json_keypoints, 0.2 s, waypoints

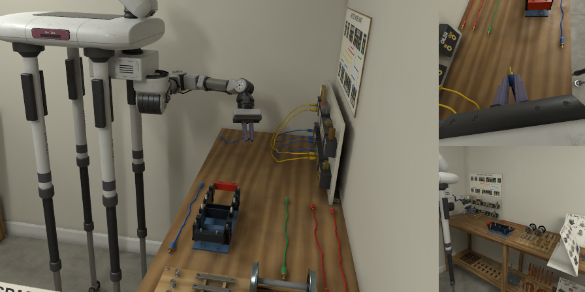R 619 73 137, 20 -60 -77, -94 -34 1, 12. Base. Camera 740 -1475 717, -14 92 -37, 98 17 4
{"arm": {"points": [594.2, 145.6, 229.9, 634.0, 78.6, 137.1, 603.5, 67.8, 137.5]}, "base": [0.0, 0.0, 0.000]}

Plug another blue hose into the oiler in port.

{"arm": {"points": [618.8, 139.6, 265.8, 663.9, 76.8, 173.5, 646.2, 67.3, 173.5]}, "base": [0.2, 0.0, 0.000]}
